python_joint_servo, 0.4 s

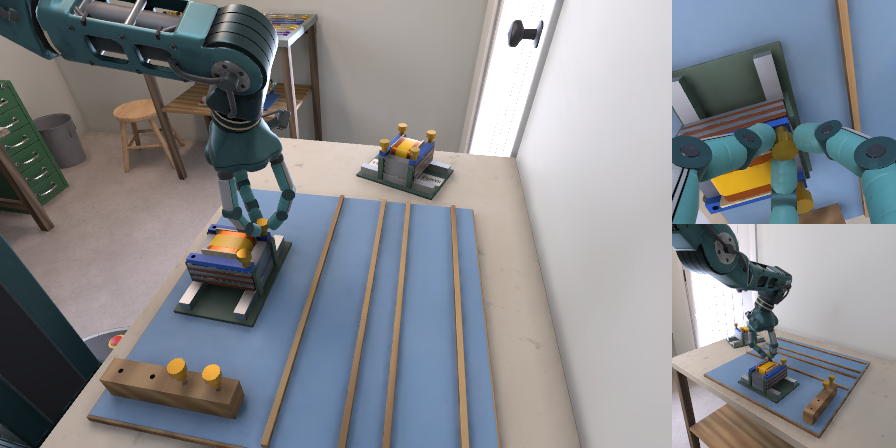R joints -9 37 42 25 -100 52, 532 103 102, 10 -11 -99, 72 -67 15, 15, tips 0 -16 153, 14 8 153, -13 7 153. Torso joints 837. Base. Camera 757 -287 455, -21 74 -64, 97 25 -3
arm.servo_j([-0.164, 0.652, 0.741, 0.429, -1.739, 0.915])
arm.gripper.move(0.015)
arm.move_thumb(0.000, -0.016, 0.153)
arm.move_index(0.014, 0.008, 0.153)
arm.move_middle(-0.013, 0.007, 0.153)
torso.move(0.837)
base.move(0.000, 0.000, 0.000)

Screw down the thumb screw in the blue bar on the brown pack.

arm.servo_j([-0.145, 0.493, 1.033, 0.536, -1.370, 1.820])
arm.gripper.move(0.000)
arm.move_thumb(0.000, -0.012, 0.151)
arm.move_index(0.010, 0.005, 0.150)
arm.move_middle(-0.010, 0.005, 0.151)
